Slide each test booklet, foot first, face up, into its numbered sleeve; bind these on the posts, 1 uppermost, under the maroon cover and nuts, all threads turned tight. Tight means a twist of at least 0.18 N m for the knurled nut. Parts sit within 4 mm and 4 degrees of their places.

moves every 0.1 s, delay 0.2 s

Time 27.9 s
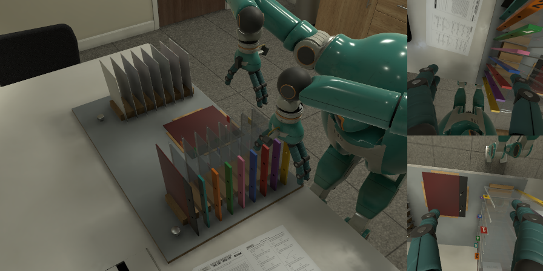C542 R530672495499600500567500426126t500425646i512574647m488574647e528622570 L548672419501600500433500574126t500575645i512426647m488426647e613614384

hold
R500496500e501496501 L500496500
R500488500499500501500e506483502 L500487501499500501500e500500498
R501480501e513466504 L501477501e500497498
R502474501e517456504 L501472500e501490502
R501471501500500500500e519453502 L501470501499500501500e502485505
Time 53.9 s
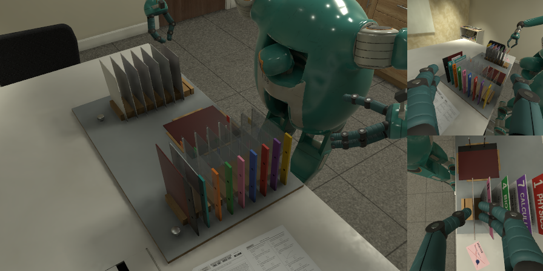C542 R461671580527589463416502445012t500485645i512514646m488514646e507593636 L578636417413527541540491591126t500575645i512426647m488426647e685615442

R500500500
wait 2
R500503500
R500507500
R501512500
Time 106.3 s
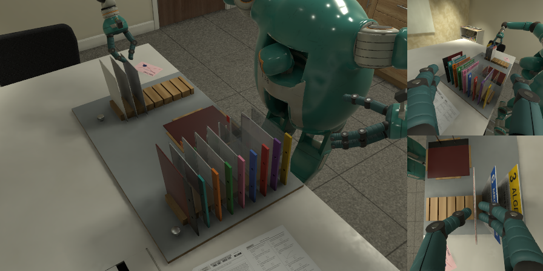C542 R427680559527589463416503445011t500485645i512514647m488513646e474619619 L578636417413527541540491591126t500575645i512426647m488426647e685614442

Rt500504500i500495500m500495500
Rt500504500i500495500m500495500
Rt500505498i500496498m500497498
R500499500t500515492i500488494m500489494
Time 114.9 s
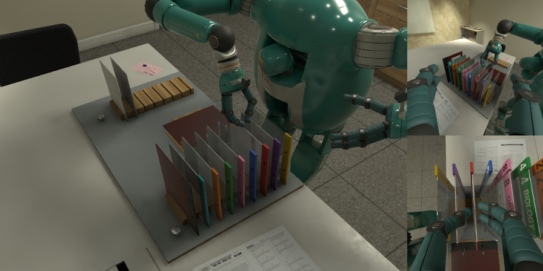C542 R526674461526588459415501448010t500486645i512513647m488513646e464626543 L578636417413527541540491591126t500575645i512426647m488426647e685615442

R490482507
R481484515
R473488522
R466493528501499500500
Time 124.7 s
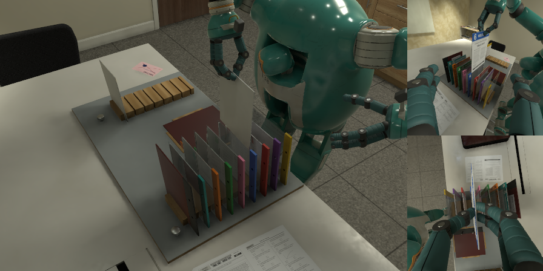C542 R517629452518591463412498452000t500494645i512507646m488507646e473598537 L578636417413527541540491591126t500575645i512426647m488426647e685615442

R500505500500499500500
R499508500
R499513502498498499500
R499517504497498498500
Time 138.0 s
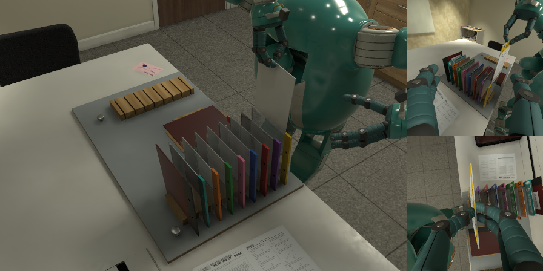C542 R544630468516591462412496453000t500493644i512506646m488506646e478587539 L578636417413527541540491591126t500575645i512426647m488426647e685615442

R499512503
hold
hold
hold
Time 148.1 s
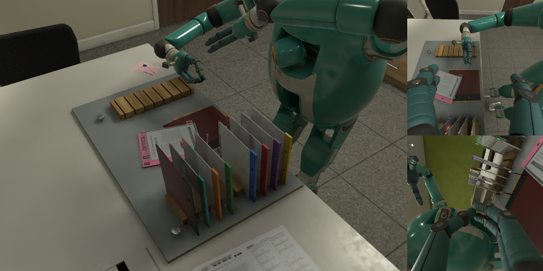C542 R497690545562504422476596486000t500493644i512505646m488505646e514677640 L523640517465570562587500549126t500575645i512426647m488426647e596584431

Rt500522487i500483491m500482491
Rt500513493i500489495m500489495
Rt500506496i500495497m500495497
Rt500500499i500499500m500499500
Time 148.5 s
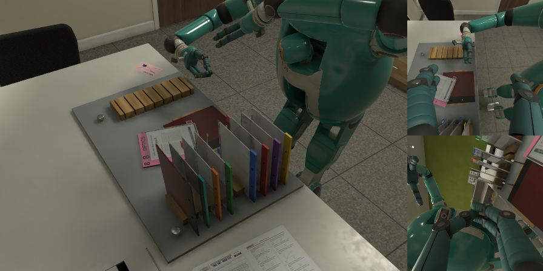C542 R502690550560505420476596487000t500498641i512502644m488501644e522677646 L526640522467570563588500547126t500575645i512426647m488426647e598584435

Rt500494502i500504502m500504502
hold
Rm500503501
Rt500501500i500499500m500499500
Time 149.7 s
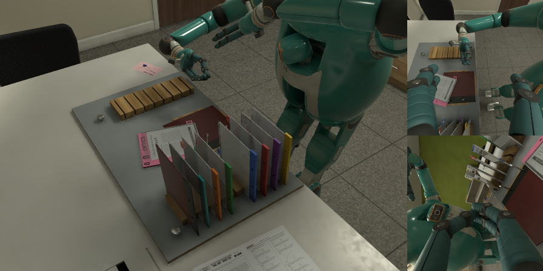C542 R499692546565511425463591482000t500498641i512502644m488502644e516678640 L526640522467570563588500547126t500575645i512426647m488426647e598584434

R485511476494485530500i500503501
R485511476494485530500t500500499i500500499m500500499
R485511477494486530500t500512493i500490495m500490495
R486511478494485530500t500521487i500483491m500483491
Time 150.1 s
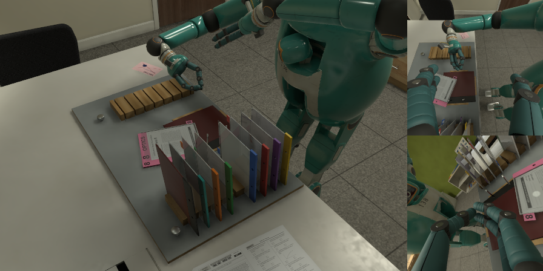C542 R493697537570535438435566463000t500493644i512505646m488505646e505677626 L526640522467570563588500547126t500575645i512426647m488426647e598584434

R486511477495483529500t500520488i500483491m500483491
R486510477496482527500t500512493i500489495m500489495
R487510477498479525500t500506497i500495498m500495498
R487509477500477523500t500499500i500500501m500499500
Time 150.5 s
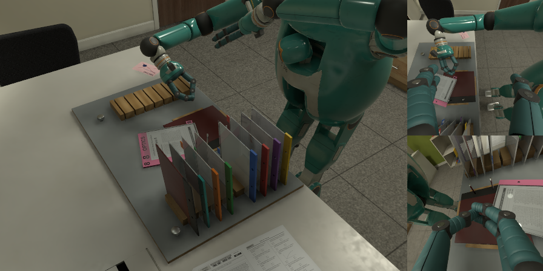C542 R486703527562560450425529441000t500498641i512502644m488502644e498674613 L526640522467570563588500547126t500575645i512426647m488426647e598584434

R487509476501475522500t500494503i500504502m500504502
R487509477502474521500t500495502
R487508477502474521500
R488508477502474521500t500501500i500500499m500500499
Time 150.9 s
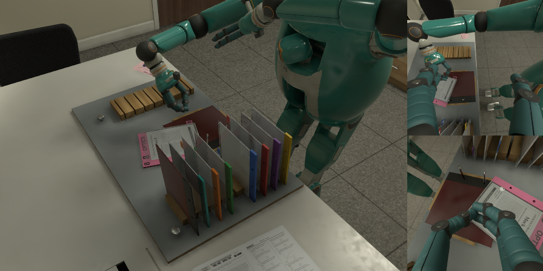C542 R480708517551580470444504417000t500495642i512503645m488503645e492669597 L526640522467570563588500547126t500575645i512426647m488426647e598584434

R488509477502474522500t500512494i500490495m500490495
R488510478502474521500t500522487i500483490m500482490
R489510478502474520500t500521487i500483491m500483491
R490511480501477519500t500513493i500489495m500489495
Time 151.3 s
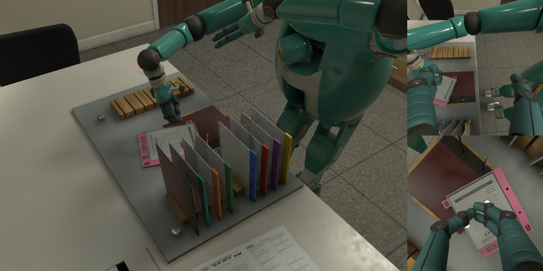C542 R474712507531595490482495402000t500495643i512504645m488504645e489663580 L526640522467570563588500547126t500575645i512426647m488426647e598584434

R492513484501482516500t500505497i500495498m500495498
R495515489501487511500t500499500i500499500m500499500
R497515494500493506500t500494503i500504502m500504502
R499514498500497502500t500495502
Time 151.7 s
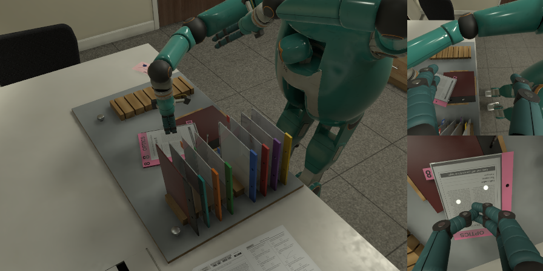C542 R469717499506600499518498402000t500498641i512502644m488502645e490660570 L526640522467570563588500547126t500575645i512426647m488426647e598584434

R500510500m500503501
R500506500t500500499i500500499m500500499
Rt500512494i500491495m500490495
Rt500522487i500483490m500483490
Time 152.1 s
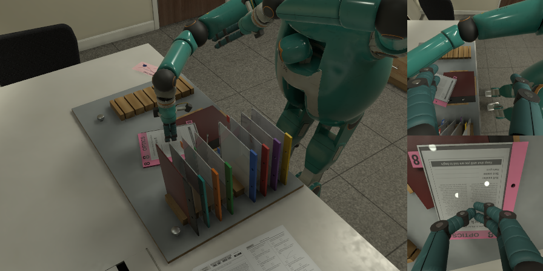C542 R468723498500600500525500403000t500492644i512505646m488505646e492662568 L526640522467570563588500547126t500575645i512426647m488426647e598584434

Rt500521488i500483491m500483491
Rt500512493i500489495m500489495
Rt500505497i500495498m500495498
Rt500499500i500499500m500499500
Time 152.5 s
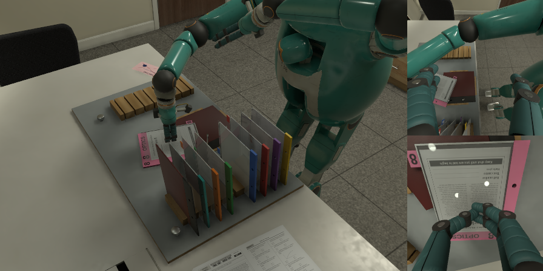C542 R468724498500600500525500403000t500499641i512502644m488502644e492662568 L526640522467570563588500547126t500575645i512426647m488426647e598584434

Rt500496502i500503502m500503502
Rt500478507i500519507m500516505
Rt500441506i500551507m500561505
Rt500417491i500584491m500579495
Rt500426478i500577480m500573483
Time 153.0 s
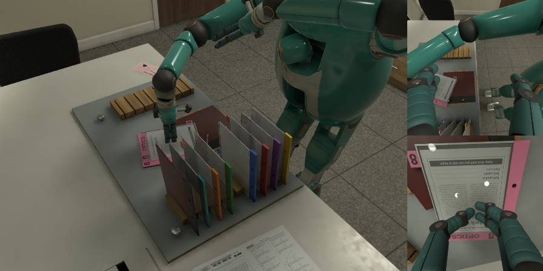C542 R468724498500600500525500403012t500484647i512514650m488512649e492662568 L526640522467570563588500547126t500575645i512426647m488426647e598584434

Rt500458479i500545481m500543481
Rt500480485i500517488m500520487
Ri500507494m500508494
Rt500497497i500507494m500507494
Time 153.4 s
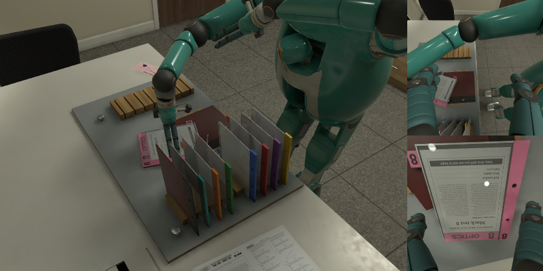C542 R468724498500600500525500403126t500403631i512595636m488594637e492662568 L526640522467570563588500547126t500575645i512426647m488426647e598584434

Rt500498498m500507494
R500502500t500501499i500506494m500506494
R500505500499500500500i500506494m500505494
R500508501
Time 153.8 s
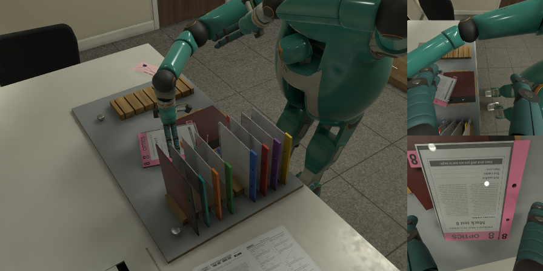C542 R468724498500600500525500403126t500397626i512600632m488601631e492662568 L526640522467570563588500547126t500575645i512426647m488426647e598584434

R500511501499500500500
R500513501
R500512500
R500509500
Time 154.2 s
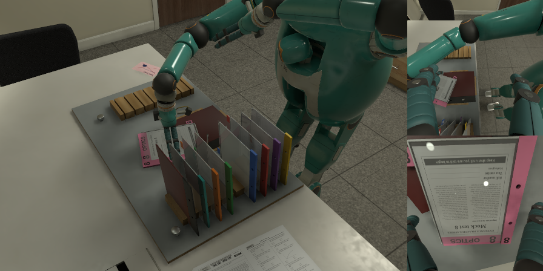C542 R468728498500600499525499403126t500399626i512601631m488601630e492664569 L526640522467570563588500547126t500575645i512426647m488426647e598584434

R500507500
R500505500e499499501
R500503500e499498501
hold
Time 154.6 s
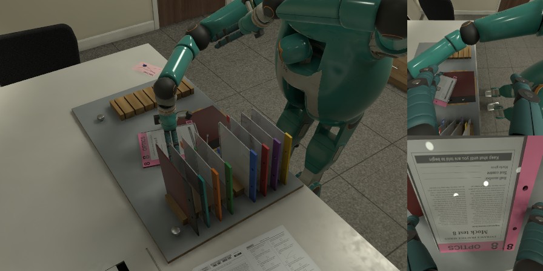C542 R468731498500600499525499403126t500399626i512601631m488601630e493666569 L526640522467570563588500547126t500575645i512426647m488426647e598584434

hold
hold
Rt500504505i500496502m500495502
hold
Rt500505504i500496501
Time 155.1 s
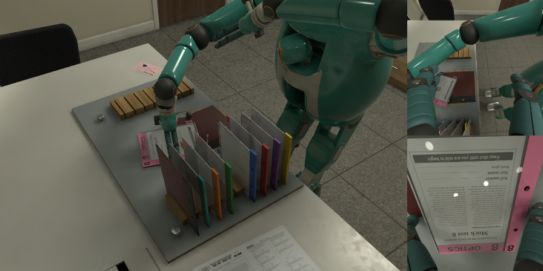C542 R468732498500600499525499403126t500399626i512601631m488601630e493665569 L526640522467570563588500547126t500575645i512426647m488426647e598584434

Rt500506505m500498500
Ri500498500m500496502
Rt500499500i500496502m500495503
Rt500502501i500499500m500499500
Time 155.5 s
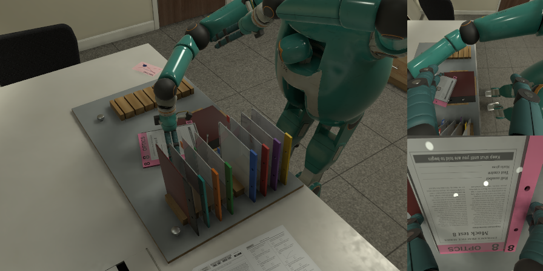C542 R468732498500600499525499403126t500405632i512596633m488595633e493665569 L526640522467570563588500547126t500575645i512426647m488426647e598584434

Rt500505503i500499501m500499501
Rt500507504m500499501
Rt500507505i500498502m500497502
Rt500506504i500496502
Rm500496503
Rt500506504m500496503
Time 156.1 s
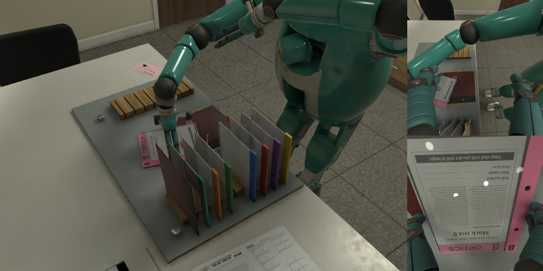C542 R468732498500600499525499403126t500406633i512595633m488594634e493665569 L526640522467570563588500547126t500575645i512426647m488426647e598584434

R500501500t500507504i500496503m500495503
R500501502500501500500t500507505i500496503
R499501504500503500500m500495503
R499502507500505500500t500507504
R499502510501508500500t500506503i500496502m500495502
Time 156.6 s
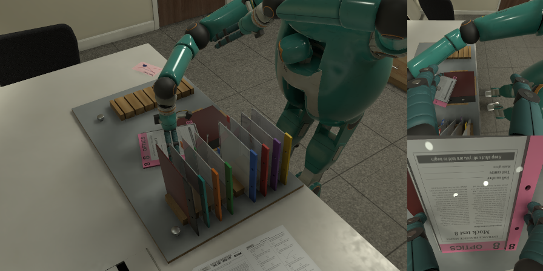C542 R467731499500600498524498403126t500409635i512593635m488592635e493665569 L526640522467570563588500547126t500575645i512426647m488426647e598584434

R498503514501509499500t500502501m500497502
R497503516500510499500t500494497i500499500m500501499
R498503516500510500500t500493496m500502499
R499503511500507500500t500494496i500501500
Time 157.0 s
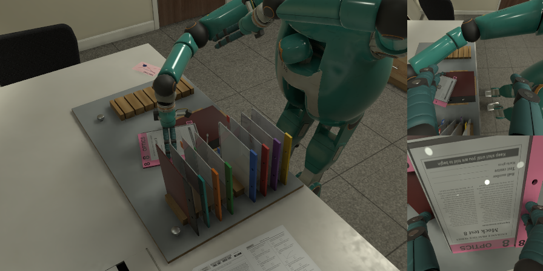C542 R467731503500600499513499401126t500413637i512591636m488590636e492666573 L526640522467570563588500547126t500575645i512426647m488426647e598584434

Rt500497498
R499501502i500498501
R499501501501501500500t500501501
Rt500502501i500497502
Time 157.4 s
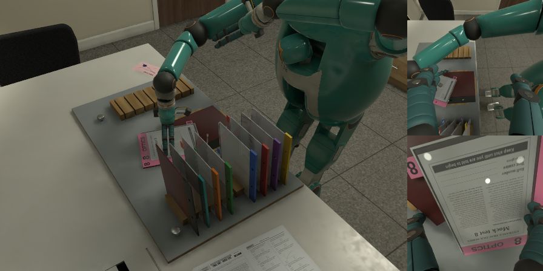C542 R466731506500600498505498400126t500406633i512593634m488593634e491667578 L526640522467570563588500547126t500575645i512426647m488426647e598584434

Ri500497502m500498501
R500499500500500500500t500493493i500508496m500509495
R500497500t500491492i500511493m500512492
R500496497500498500500
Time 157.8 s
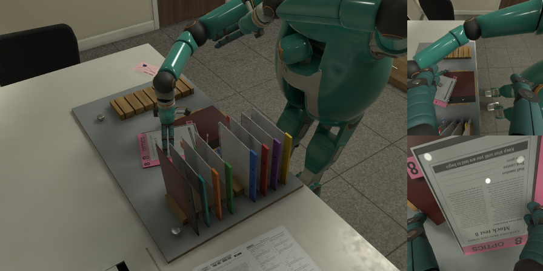C542 R466731506500600498505498400126t500407633i512593634m488593634e491667578 L526640522467570563588500547126t500575645i512426647m488426647e598584434

R501495493500496500500i500503497m500503498
R502497490501494500500
R502499487501492500500
R502501486501491500500i500502499m500499501
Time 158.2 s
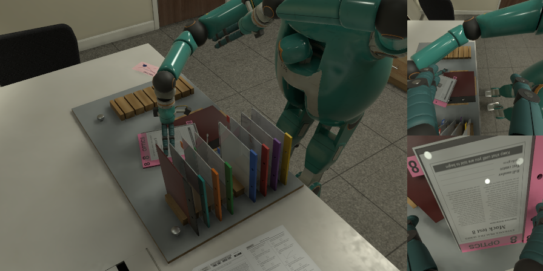C542 R467730504500600498509498400126t500398626i512601629m488603628e491666577 L526640522467570563588500547126t500575645i512426647m488426647e598584434

R502501486501491500500
R501502489500493501500i500501499
R501505494500496501500
R500506498500498500500t500505505i500494504m500494504
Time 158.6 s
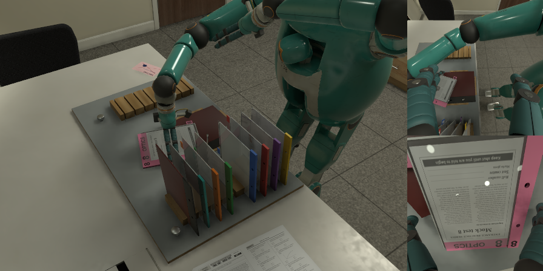C542 R467730498500600500522500402126t500398626i512603628m488603629e492665569 L526640522467570563588500547126t500575645i512426647m488426647e598584434

R500505499i500494504
R500504500
Rt500503502i500499501m500501499
Rt500501500i500499500m500499500
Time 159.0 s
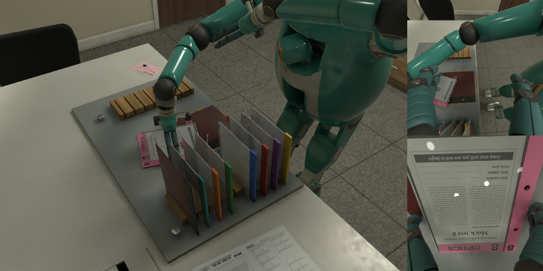C542 R467732497500600500525500403126t500402630i512597632m488597632e493665567 L526640522467570563588500547126t500575645i512426647m488426647e598584434

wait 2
R500501501500501500500
R499501503501503500500
R499501507501505500500
R498501510501507500500
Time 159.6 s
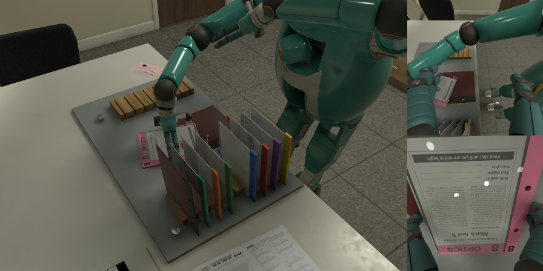C542 R468732497500600499524499403126t500403630i512595633m488596633e493666568 L526640522467570563588500547126t500575645i512426647m488426647e598584434

R498501512501509500500
R498501513500510500500t500501501
R498501513500510500500
R498501513501510500500i500501499
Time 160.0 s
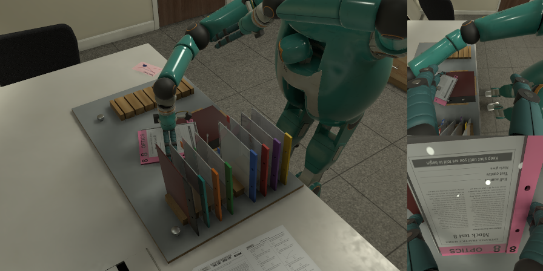C542 R467732501500600500514500401126t500403630i512595633m488596633e493666571 L526640522467570563588500547126t500575645i512426647m488426647e598584434

R499501512501510500500
R500501511500510500500
R502501512500510500500
R503500511501510500500t500501501
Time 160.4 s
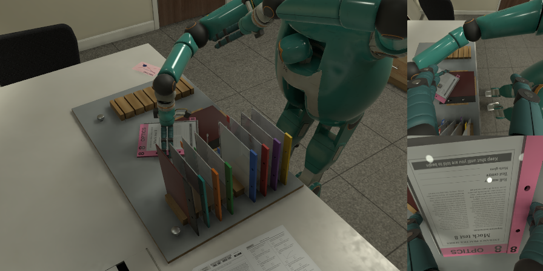C542 R466732507500600500499500400126t500403630i512595633m488596632e492668577 L526640522467570563588500547126t500575645i512426647m488426647e598584434

R503500511501510500500i500502499
R503501511500510499500
R504501510500509499500t500501501
R504500510500509500500i500499500
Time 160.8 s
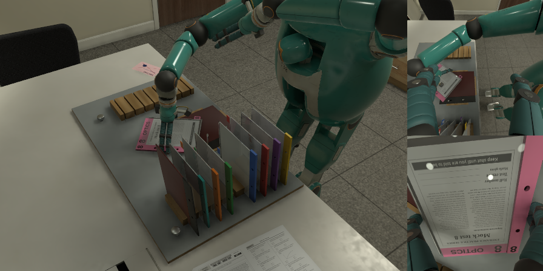C542 R467732512500600501484501401126t500403630i512596632m488596632e492669582 L526640522467570563588500547126t500575645i512426647m488426647e598584434

R505500510500510500500i500499501
R507500510500510500500
R508501509501509500500
R508501508501508500500m500499501
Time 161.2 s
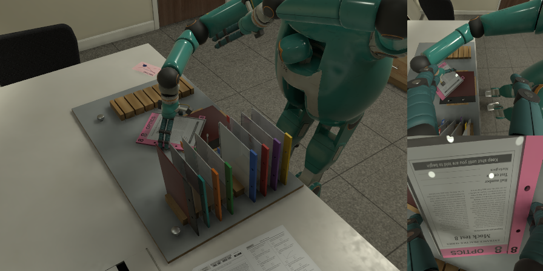C542 R469732516500600500470500405126t500403631i512596632m488596632e492670587 L526640522467570563588500547126t500575645i512426647m488426647e598584434

R506501506500507499500
R504501505500504499500i500499501m500498501
R502500503500502500500i500498501
hold
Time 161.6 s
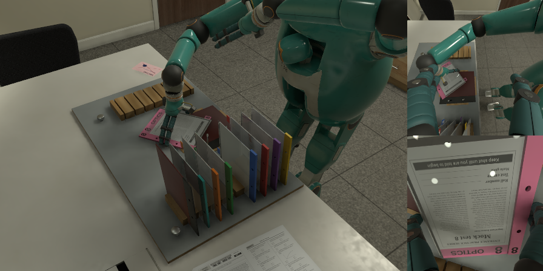C542 R472733520500600500458500409126t500404631i512597632m488597632e493672591 L526640522467570563588500547126t500575645i512426647m488426647e598584434

Rm500498501
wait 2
R501501501t500501500
R503501502501502500500
R505500504501503500500
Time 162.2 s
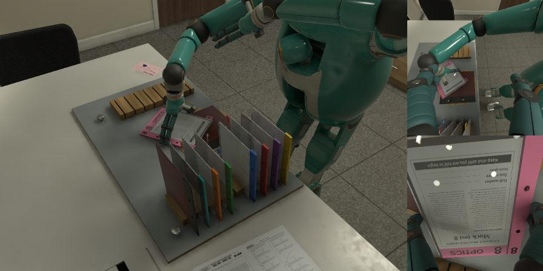C542 R473732520500600500456500410126t500403631i512596633m488596633e493672592 L526640522467570563588500547126t500575645i512426647m488426647e598584434

R507500506500503499500
R510500507500504499500e500500510
R513500508500505500500t500501501i500499500e501500511
R514500509500504500500
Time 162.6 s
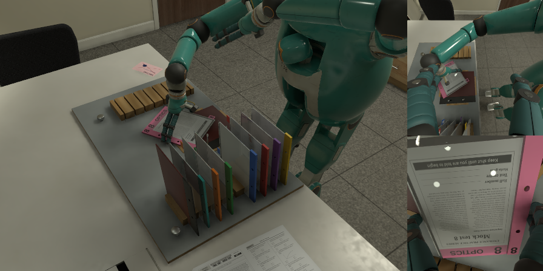C542 R475732522500600500452500412126t500403630i512596633m488596633e493673594 L526640522467570563588500547126t500575645i512426647m488426647e598584434

R514500509500504500500
R515501509500504499500i500501499
R515500510500503499500i500502499
R515500510501503500500t500502502
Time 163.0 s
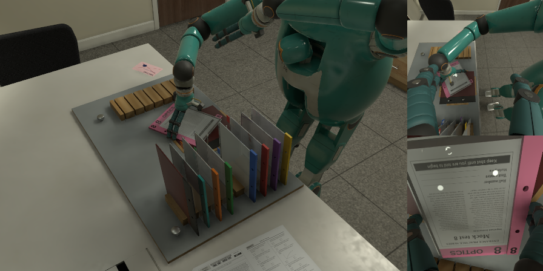C542 R481732526499600499446499416126t500403630i512594633m488595633e494673600 L526640522467570563588500547126t500575645i512426647m488426647e598584434

R514500509501503500500m500501500
R514501508
R514501508
R513500509i500499500m500498501
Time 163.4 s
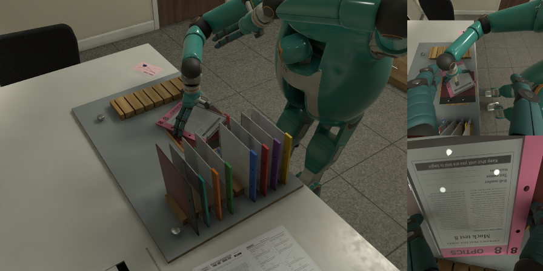C542 R488732530500600500443500418126t500404631i512597632m488597632e496675604 L526640522467570563588500547126t500575645i512426647m488426647e598584434

R513500509
R513500508
R513501508t500501500m500498501
R513501508t500501500
